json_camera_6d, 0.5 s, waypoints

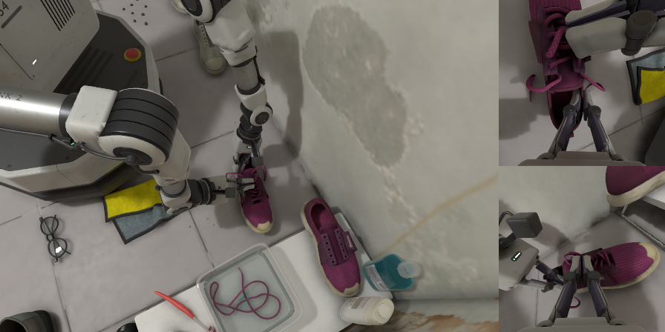R -5 50 882, 79 -11 61, 12 99 2, 3. L -33 4 958, -24 69 68, -94 2 -35, 4. Camera 947, 5 -40 -91
{"right": {"position": [-0.005, 0.050, 0.882], "rotation": [0.605, -0.054, -0.794, 0.119, 0.993, 0.023], "gripper": 0.003}, "left": {"position": [-0.033, 0.004, 0.958], "rotation": [0.257, 0.722, -0.642, -0.937, 0.024, -0.347], "gripper": 0.004}}

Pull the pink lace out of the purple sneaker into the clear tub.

{"right": {"position": [0.001, 0.048, 0.854], "rotation": [0.599, -0.054, -0.799, 0.122, 0.992, 0.025], "gripper": 0.000}, "left": {"position": [-0.036, 0.006, 0.962], "rotation": [0.253, 0.730, -0.635, -0.937, 0.023, -0.348], "gripper": 0.000}}
